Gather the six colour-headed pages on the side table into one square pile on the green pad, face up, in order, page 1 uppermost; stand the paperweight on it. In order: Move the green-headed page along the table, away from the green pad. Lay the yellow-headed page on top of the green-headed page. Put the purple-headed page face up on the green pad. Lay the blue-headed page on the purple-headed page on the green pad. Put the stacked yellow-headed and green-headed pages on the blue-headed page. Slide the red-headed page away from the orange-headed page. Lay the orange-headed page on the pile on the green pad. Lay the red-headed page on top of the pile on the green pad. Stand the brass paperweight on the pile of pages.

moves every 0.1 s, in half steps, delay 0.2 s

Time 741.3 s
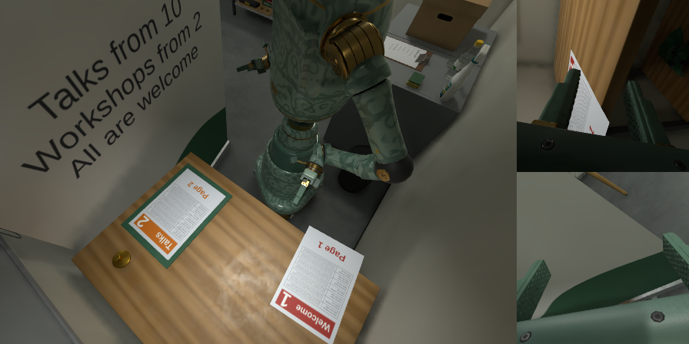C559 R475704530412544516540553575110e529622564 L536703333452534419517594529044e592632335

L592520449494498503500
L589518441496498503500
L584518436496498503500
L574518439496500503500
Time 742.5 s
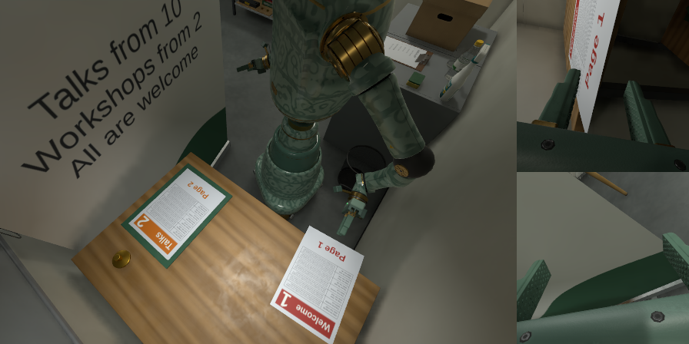C559 R475704530412544516540553575110e529622564 L572711310451525417513597522044e599627337

L466498444
L469498450
L481498468
hold
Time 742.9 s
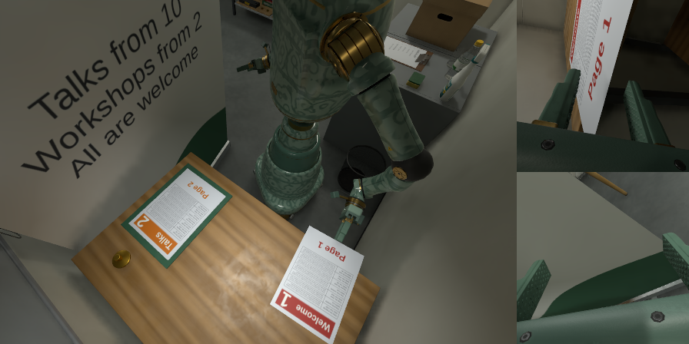C559 R475704529412544516540553575110e529622564 L566711301451525417512597522044e595626332

hold
L500498500500500500460
L500498500500500500460
L500500500500500500460
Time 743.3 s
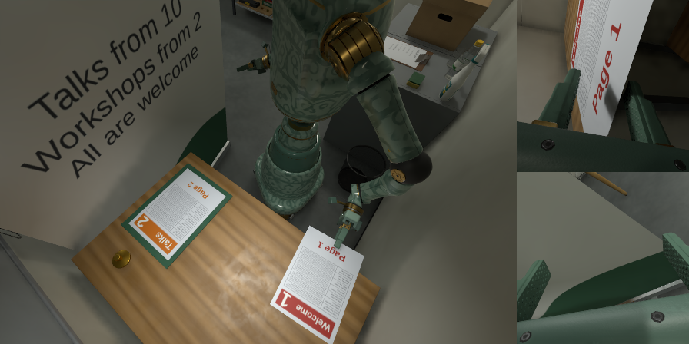C559 R475704530412544516540553575110e529622564 L565711299451525417512597522044e594626331

L500500502500500500489
hold
L500500500
hold
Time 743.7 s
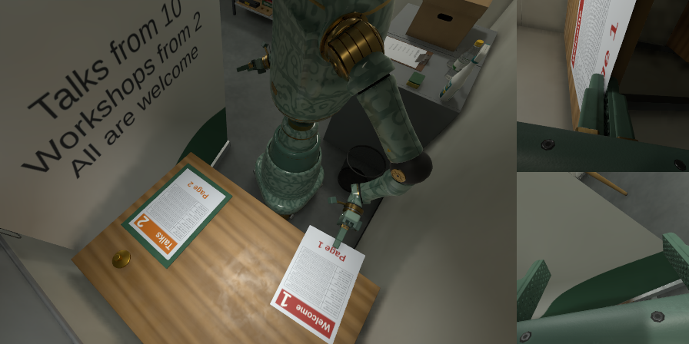C559 R475704530412544516540553575110e529622564 L565711299451525417512597522002e594626331

hold
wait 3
L479476509e493484481
L456452518
L435434527
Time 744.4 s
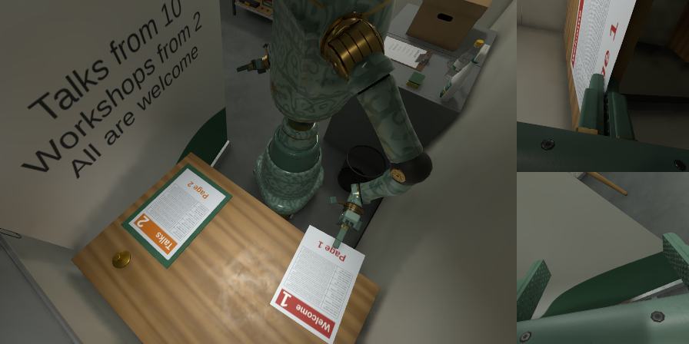C559 R475704530412544516540553575110e529622564 L565711299451525416512597522002e594625330

L426426531500502500500
L422420531
L422420531
L417422530500500500500
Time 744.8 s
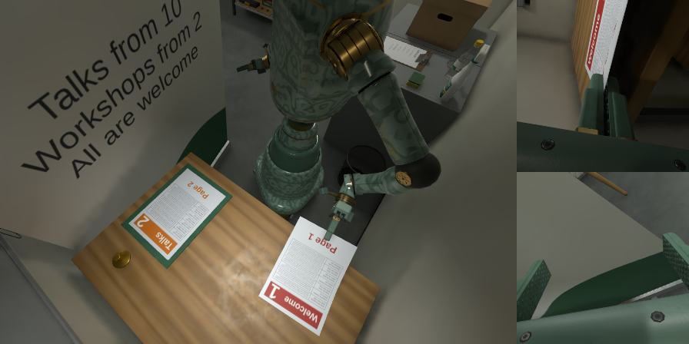C559 R475704530412544516540553575110e529622564 L551697305451527417513596523002e591615322

L415422528
L413424524
L412428520
L409430513
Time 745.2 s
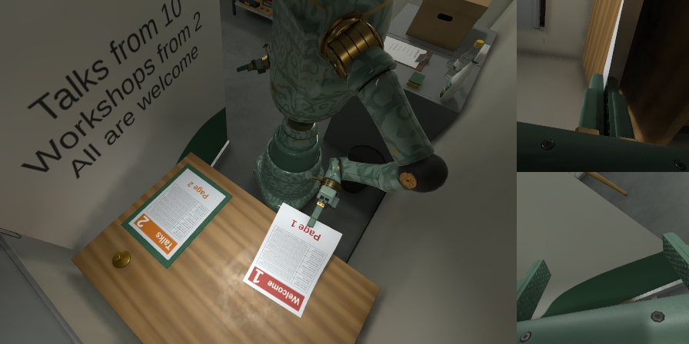C559 R475704530412544516540553575110e529622564 L537683310452528417514596524002e589611318

L408430507
L408432495
L409434482500500500500
L409436472
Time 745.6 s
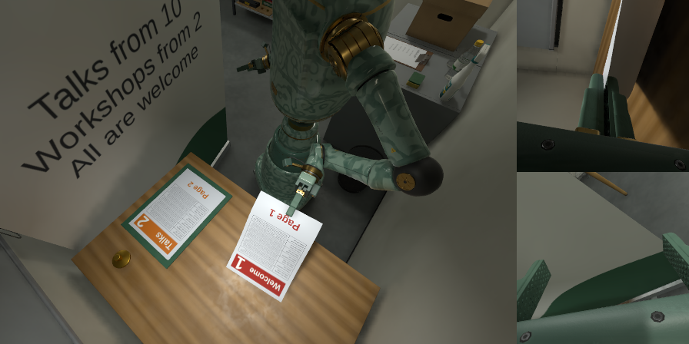C559 R475704530412544516540553575110e529622564 L516666313451527417514596524002e582610315

L409436470
L411436468500498500500
L411438468
L404446477500498502500
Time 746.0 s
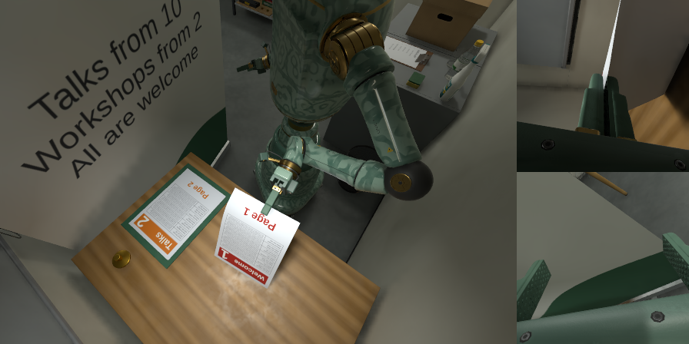C559 R475704530412544516540553575110e529622564 L497653308452527417514596524002e575611312

L397458488500498502500
L393472503e418568523
L391484515502502500500
L388490526
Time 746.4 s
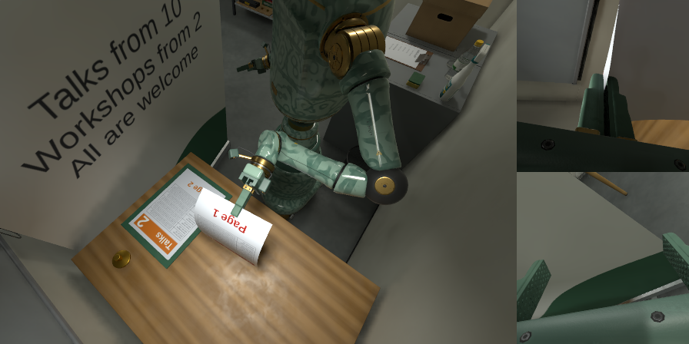C559 R475704530412544516540553575110e529622564 L476643304454527416513596524002e562622315

L387496530502504500500
L385498530502506500500
L387500530502508500500
L387502530500510498500
